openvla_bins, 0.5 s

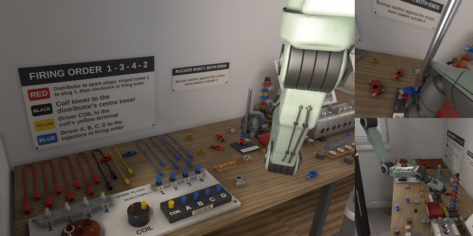R 318 82 1385, -37 86 35, -14 -42 90, 22, tips 22 28 129, 22 85 131, 8 52 86, -13 48 77. Base. Camera 1501, 2 -91 -41

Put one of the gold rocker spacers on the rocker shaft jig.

155 106 115 128 128 128 44 128 129 128 128 127 127 128 128 129 128 128 129 128 128 128
